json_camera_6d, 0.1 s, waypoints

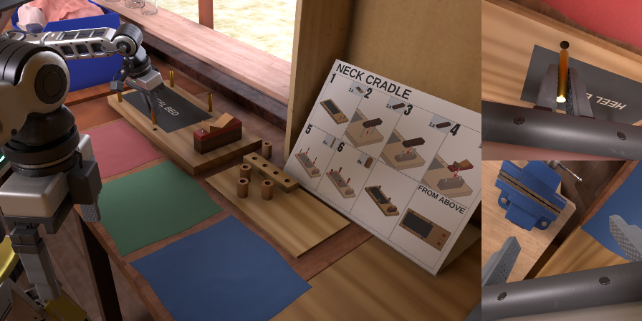R -195 100 497, -1 83 56, 8 -55 83, 110. L -234 -139 1168, 17 70 69, -73 -39 56, 11. Base. Camera 1517, 1 -83 -56
{"right": {"position": [-0.195, 0.100, 0.497], "rotation": [-0.997, -0.053, 0.058, 0.078, -0.554, 0.829], "gripper": 0.110}, "left": {"position": [-0.234, -0.139, 1.168], "rotation": [-0.663, 0.599, -0.449, -0.730, -0.385, 0.564], "gripper": 0.011}, "base": [0.000, 0.000, 0.000]}

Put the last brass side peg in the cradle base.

{"right": {"position": [-0.195, 0.100, 0.497], "rotation": [-0.997, -0.053, 0.058, 0.078, -0.554, 0.829], "gripper": 0.110}, "left": {"position": [-0.234, -0.134, 1.171], "rotation": [-0.673, 0.595, -0.440, -0.721, -0.392, 0.572], "gripper": 0.000}, "base": [0.000, 0.000, 0.000]}
